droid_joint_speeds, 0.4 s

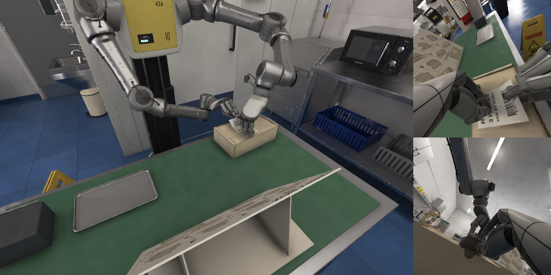R joints 35 -5 -88 62 -68 -89 116, 539 195 965, 90 8 -42, 42 -6 90, 0, tips 17 44 134, 16 72 136, 7 48 68, -11 46 60. L joints 60 55 -76 80 -80 47 141, 620 200 955, -7 16 -99, -39 90 17, 0, tips 17 -41 133, 25 -53 134, 6 -53 134, -11 -55 132. Torso joints 861. Base. Camera 1109 -247 1420, -70 36 -62, 47 88 -2

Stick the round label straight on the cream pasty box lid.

[0.07, 0.01, -0.12, 0.00, 0.12, -0.09, 0.05, 0.97, 0.000, 0.000, 0.000, -0.002, 0.012, 0.003, 0.000, 0.000, 0.000, 0.000, 0.000, 0.000, 0.02, 0.11, -0.03, 0.25, -0.09, -0.03, 0.19, 1.00, 0.007, -0.031, -0.009, -0.003, 0.018, -0.005, 0.000, 0.008, -0.003, 0.000, 0.000, 0.000, 0.003, 0.000, 0.000, 0.000]
